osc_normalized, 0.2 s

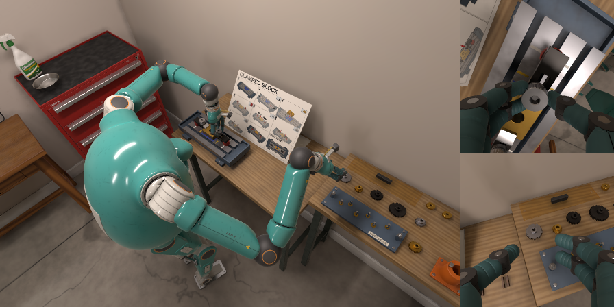R 564 -391 230, 69 -6 -72, -9 -100 0, 41, tips 0 -30 145, 12 29 146, -12 29 147. L 381 127 119, 0 -1 -100, -80 -60 0, 19, tips 0 18 145, 12 -18 147, -12 -18 147. Base. Camera 5 -710 1066, 28 56 -78, 82 -56 -11

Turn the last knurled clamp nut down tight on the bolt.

[0.000, 0.000, 0.000, 0.000, 0.000, 0.000, 0.33, 0.000, 0.000, 0.000, 0.000, 0.000, 0.000, 0.000, 0.000, 0.000, 0.000, 0.004, -0.001, 0.001, -0.002, -0.655, 0.93, 0.000, 0.032, 0.033, 0.000, -0.026, 0.015, 0.000, -0.028, 0.013, 0.000, 0.000, 0.000]
